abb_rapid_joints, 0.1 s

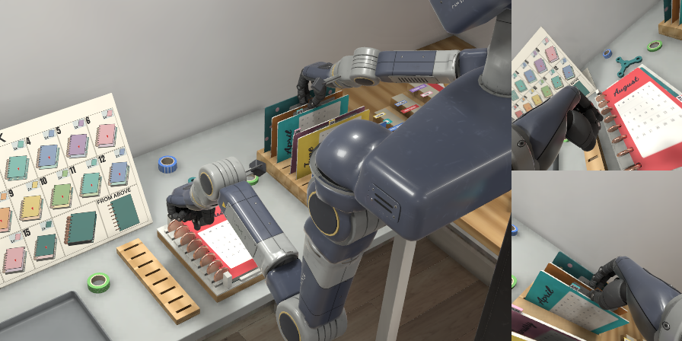R joints 39 71 -99 61 36 -31 54, 705 -249 959, 25 0 -97, 97 -1 25, 4, tips 15 37 124, 24 57 126, 6 56 125, -10 40 66, -22 39 59. L joints -1 15 -3 91 -1 -68 4, 537 176 907, 0 0 -100, -100 0 0, 0, tips 21 -44 80, 17 -48 125, 6 -44 75, -10 -40 66, -22 -38 60. Torso joints 692. Base. Camera -526 851 2049, 62 -48 -62, -59 -81 3
T_ROB_R: MoveAbsJ [38.8,71.0,-99.5,60.9,36.1,-31.3,53.9], vmax, fine, tool0;
T_ROB_R: g_MoveTo 4.1;
T_ROB_R: Set_thumb [14.7,37.4,124.1];
T_ROB_R: Set_index [23.7,56.7,125.5];
T_ROB_R: Set_middle [6.0,56.3,125.0];
T_ROB_R: Set_ring [-10.0,40.1,65.9];
T_ROB_R: Set_little [-21.7,39.3,59.5];
T_ROB_L: MoveAbsJ [-0.6,14.7,-2.9,90.6,-1.4,-68.2,3.5], vmax, fine, tool0;
T_ROB_L: g_MoveTo 0.0;
T_ROB_L: Set_thumb [20.9,-44.0,80.2];
T_ROB_L: Set_index [17.5,-48.3,124.7];
T_ROB_L: Set_middle [6.1,-43.8,74.5];
T_ROB_L: Set_ring [-10.1,-40.4,66.3];
T_ROB_L: Set_little [-22.2,-38.5,59.9];
Set_torso [691.7];
Set_base [0.0,0.0,0.0];

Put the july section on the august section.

T_ROB_R: MoveAbsJ [39.4,70.1,-99.4,61.3,34.7,-31.1,54.5], vmax, fine, tool0;
T_ROB_R: Set_thumb [14.8,37.4,124.1];
T_ROB_R: Set_index [23.0,56.1,125.6];
T_ROB_R: Set_ring [-10.0,40.2,66.0];
T_ROB_R: Set_little [-21.5,39.3,59.5];
T_ROB_L: Set_thumb [20.9,-44.1,79.9];
T_ROB_L: Set_index [17.4,-48.3,125.0];
T_ROB_L: Set_middle [6.1,-43.6,74.8];
T_ROB_L: Set_ring [-10.3,-40.7,66.4];
T_ROB_L: Set_little [-21.8,-39.3,59.7];
Set_base [0.1,0.1,0.0];
